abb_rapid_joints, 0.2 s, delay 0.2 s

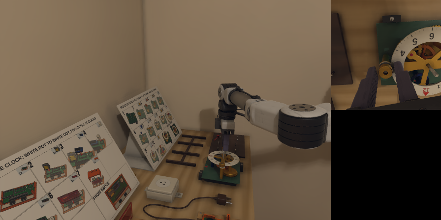R joints -42 85 90 98 -85 -91 -76, 761 -68 891, 0 0 -100, -34 94 0, 26. Torso joints 665. Base. Camera 570 791 1305, 45 -84 -29, -88 -47 -2
MoveAbsJ [-41.7,84.7,89.9,97.9,-84.9,-90.7,-76.3], vmax, fine, tool0;
g_MoveTo 26.0;
Set_torso [664.9];
Set_base [0.0,0.0,0.0];

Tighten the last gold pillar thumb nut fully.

MoveAbsJ [-41.7,83.4,88.7,98.1,-83.6,-92.0,-128.1], vmax, fine, tool0;
